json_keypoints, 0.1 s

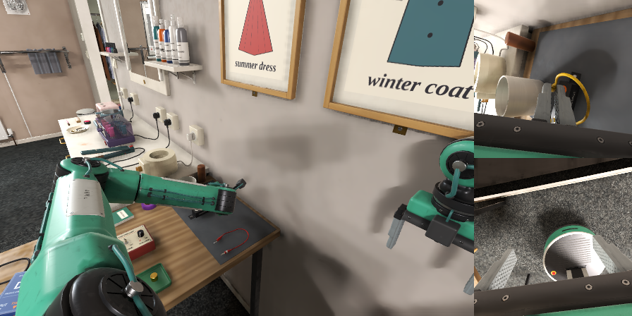R 570 98 267, 0 0 -100, 0 -100 0, 110. L 502 726 77, 30 79 -54, 6 -58 -81, 7. Camera 111 75 632, 55 70 -45, 79 -62 0
{"right": {"points": [570.0, 98.4, 386.8, 569.8, 163.1, 266.7, 569.8, 33.1, 267.0]}, "left": {"points": [465.9, 631.4, 141.6, 503.0, 718.3, 66.4, 501.3, 733.7, 88.1]}}

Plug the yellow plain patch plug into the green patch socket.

{"right": {"points": [569.8, 98.2, 386.9, 569.7, 163.1, 266.8, 569.7, 33.1, 266.9]}, "left": {"points": [469.9, 635.1, 146.7, 502.1, 724.3, 72.5, 496.1, 736.5, 87.3]}}
